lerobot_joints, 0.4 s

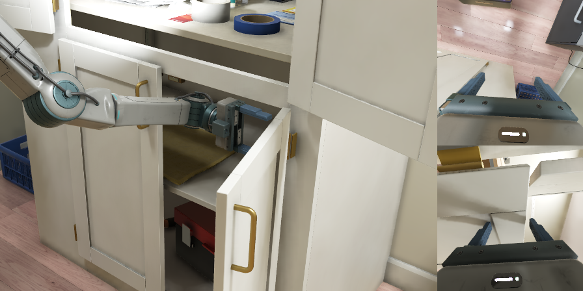R joints 22 32 49 -62 -81 14, 497 -793 874, -20 -98 0, 0 0 100, 84. L joints 21 0 76 0 -97 0, 599 240 737, 0 0 -100, 0 100 0, 110. Torso joints 798. Camera -563 -1242 1406, 80 42 -44, 48 -88 3
{"right_j1.pos": 21.8, "right_j2.pos": 31.7, "right_j3.pos": 48.6, "right_j4.pos": -62.2, "right_j5.pos": -81.0, "right_j6.pos": 14.2, "right_grip.pos": 76, "left_j1.pos": 21.2, "left_j2.pos": 0.0, "left_j3.pos": 75.9, "left_j4.pos": 0.0, "left_j5.pos": -97.0, "left_j6.pos": 0.0, "left_grip.pos": 100, "t1.pos": 797.5}

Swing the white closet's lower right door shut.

{"right_j1.pos": 20.2, "right_j2.pos": 32.3, "right_j3.pos": 52.0, "right_j4.pos": -59.9, "right_j5.pos": -82.0, "right_j6.pos": 12.6, "right_grip.pos": 40, "left_j1.pos": 21.2, "left_j2.pos": 0.1, "left_j3.pos": 75.9, "left_j4.pos": 0.0, "left_j5.pos": -97.0, "left_j6.pos": 0.0, "left_grip.pos": 100, "t1.pos": 797.5}
